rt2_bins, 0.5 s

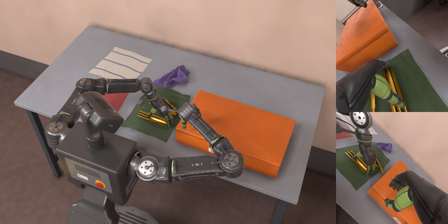R 413 -220 179, 0 3 -100, 98 21 0, 36, tips 15 21 124, 21 73 125, 4 72 126, -12 73 121, -27 75 109. L 490 -34 27, -8 17 -98, -5 98 17, 96, tips 15 12 123, 21 -107 124, 4 -107 125, -12 -108 121, -27 -103 103. Base. Camera -691 -660 1562, 61 29 -74, 41 -91 -2

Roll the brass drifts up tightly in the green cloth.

0 128 128 128 128 128 128 159 128 128 128 128 128 128 128 128 128 128 128 128 128 128 128 128 132 128 128 128 128 0 128 128 128 129 129 129 128 128 128 128 128 128 128 128 128 128 128 128
